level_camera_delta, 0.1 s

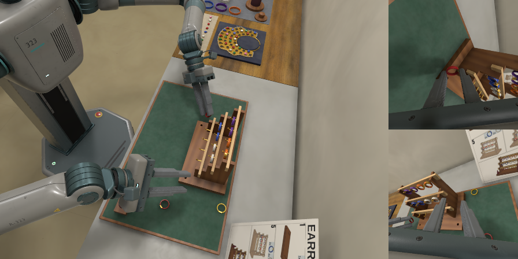R 17 648 239, 80 55 24, -20 62 -76, 35. L 103 751 558, 30 71 -64, 55 -67 -50, 30. Base. Camera 828, 6 84 53, 100 -7 0

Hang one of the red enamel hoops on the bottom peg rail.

R500500500 L463491471506512458470
